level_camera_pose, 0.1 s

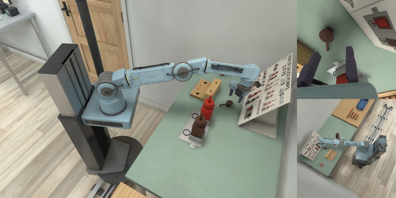R 470 828 776, 0 100 0, 53 0 -85, 53. Base. Camera 925, -3 72 70, 100 4 0
R617707444500600500553500415053 B500500500

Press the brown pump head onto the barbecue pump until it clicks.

R616713450500600500565500424053
